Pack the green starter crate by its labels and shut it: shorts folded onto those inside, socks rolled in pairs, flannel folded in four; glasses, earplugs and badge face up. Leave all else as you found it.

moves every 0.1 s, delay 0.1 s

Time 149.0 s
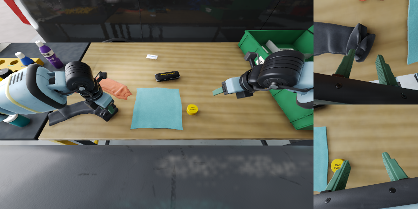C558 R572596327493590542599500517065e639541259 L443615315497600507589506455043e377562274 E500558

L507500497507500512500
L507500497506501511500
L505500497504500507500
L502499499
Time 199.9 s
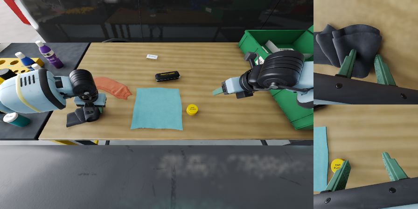C558 R572596327493590542599500517065e639540259 L423625320477597503597522510034e375557275 E500558

L496503499501500493497
L496503499500500493500
L496503499500500494497
L497504499500500496500
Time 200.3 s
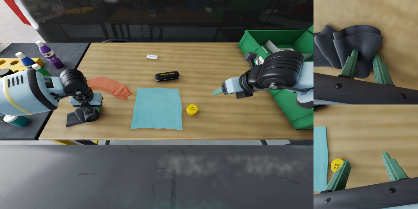C558 R572596327493590542599500517065e639540259 L422625319486599504599513510028e371556271 E500558

L498504499500500498497
hold
L499504500499500500497
hold
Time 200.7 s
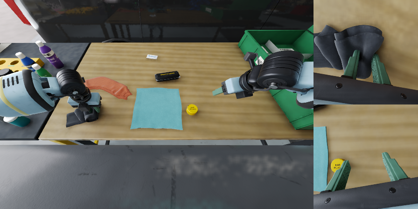C558 R572596327493590542599500517065e639540259 L421625319489599505599511510023e370555269 E500558

L500504499500500498497
L498501498501499493500
L496497498501498487497
L495494498501498485500
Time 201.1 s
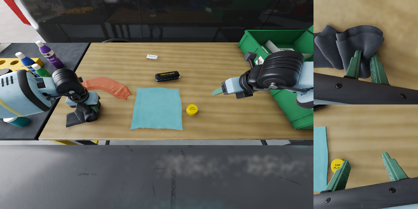C558 R572596327493590542599500517065e639540259 L421624319495600506599504511018e369555267 E500558

L495492498501498484497
L496491498501498484500
L495490498502498484497
L491492497503497485500
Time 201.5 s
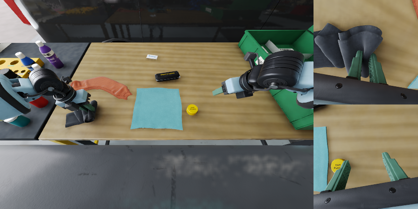C558 R572596327493590542599500517065e639540259 L419620318518598508597481514012e363552256 E500558

L488493495503495486497
L487494495503495486500
L486494495503495485497
L485494496503494485500
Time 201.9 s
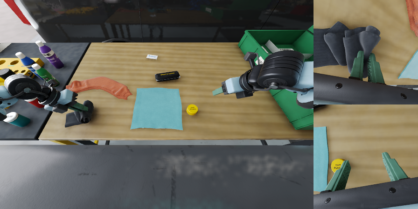C558 R572596327493590542599500517065e639540259 L413617316538591514590460519008e358549245 E500558

L485494496502494486500
L485499495502495489500
L485504495503494492500
L485506494503494492500
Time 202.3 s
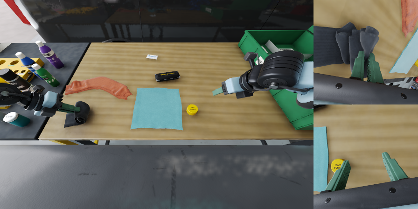C558 R572596327493590542599500517065e639540259 L407616314553582522579443524008e356545235 E500558

L485506494502494492500
L484507495502494493500
L484507495503494493500
L486511495503494491500
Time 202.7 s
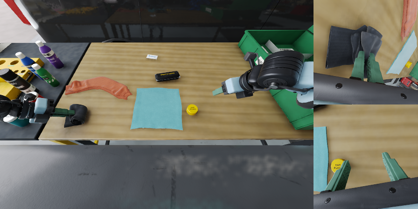C558 R572596327493590542599500517065e639540259 L400619312559575530569434528008e355543229 E500558

L487515495503495491500
L492511498503497494500
hold
hold
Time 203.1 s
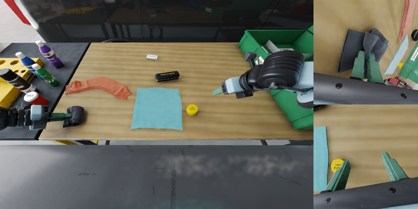C558 R572596327493590542599500517065e639540259 L395623311565566537560425529008e355543228 E500558

L500501500
hold
hold
L495502497
L490504495499500502504
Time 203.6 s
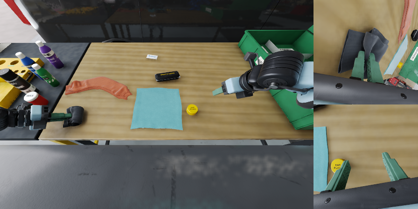C558 R572596327493590542599500517065e639540259 L395623310565566538560425529008e355543228 E500558

L491503495496500507500
L496501497494500512503
L498499499493500514500
L497499499493500515506
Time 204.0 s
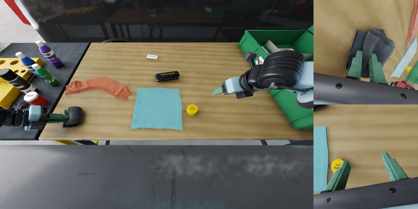C558 R572596327493590542599500517065e639540259 L392624309556576533568435533015e355542226 E500558

L496500499493500515500
L495502499493500514506
L495503498493500514500
L495502498494500514506
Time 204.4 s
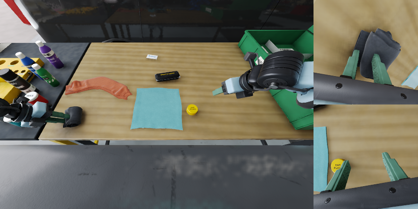C558 R572596327493590542599500517065e639540259 L390624308538589524580455539027e355541227 E500558

L495501498494500514500
L495500498493500513500
L497492499494500512500
L498483500495500511504
